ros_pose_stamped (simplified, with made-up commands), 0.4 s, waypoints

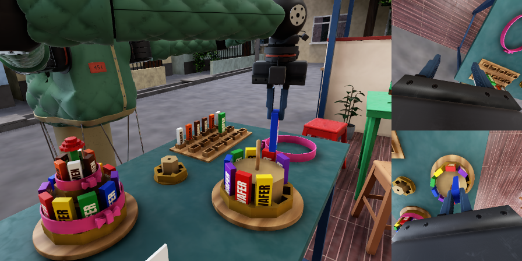R 889 -64 227, -1 0 -100, 98 20 0, 15. L 716 540 267, 0 0 -100, 12 -99 0, 74. Base. Camera 1057 -617 391, -56 76 -34, 81 58 -4
right_pose: {position: {x: 0.8886, y: -0.0644, z: 0.2272}, orientation: {x: -0.634, y: -0.773, z: 0.000, w: 0.004}}
right_gripper: {position: 0.0151}
left_pose: {position: {x: 0.7163, y: 0.5396, z: 0.2675}, orientation: {x: -0.998, y: -0.060, z: 0.002, w: 0.000}}
left_gripper: {position: 0.0740}
base: {forward: 0.0000, left: 0.0000, turn_left: 0.000}

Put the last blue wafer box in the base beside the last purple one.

right_pose: {position: {x: 0.9350, y: -0.0799, z: 0.1952}, orientation: {x: -0.613, y: -0.790, z: 0.001, w: 0.001}}
right_gripper: {position: 0.0104}
left_pose: {position: {x: 0.7165, y: 0.5399, z: 0.2673}, orientation: {x: -0.998, y: -0.060, z: 0.002, w: 0.000}}
